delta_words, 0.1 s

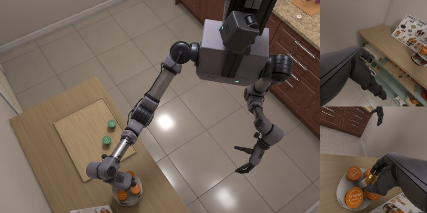R -141 1423 387, 0 100 0, 99 0 -12, 35, tips 15 22 124, 23 71 126, 5 71 125, -11 40 66, -27 37 60. L 419 1406 504, -70 69 15, -2 -23 97, 96, tips 15 12 123, 26 -105 124, 5 -106 125, -16 -106 122, -40 -102 103. Base. Camera 1614, 2 87 50, 100 -2 0

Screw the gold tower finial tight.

R right 0 cw 1 close 4t500503500i499495500m500497500r500501499l500500499 L right 0 tipaway 0
